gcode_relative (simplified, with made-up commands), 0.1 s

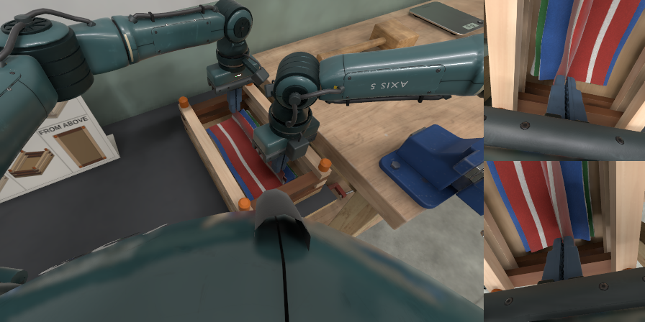R 394 -35 85, 0 0 -100, 59 -81 0, 2. L 566 83 83, 0 0 -100, -58 81 0, 2. Base. Head 7 54. Camera 101 9 501, 58 7 -81, 12 -99 0

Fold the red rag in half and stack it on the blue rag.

T1 G91 G1 X3.0 Y-4.5 Z-5.0 A0.0 B0.0 C0.0 S0.0
T2 G91 G1 X3.2 Y-4.6 Z-5.0 A0.0 B0.0 C0.0 S0.0
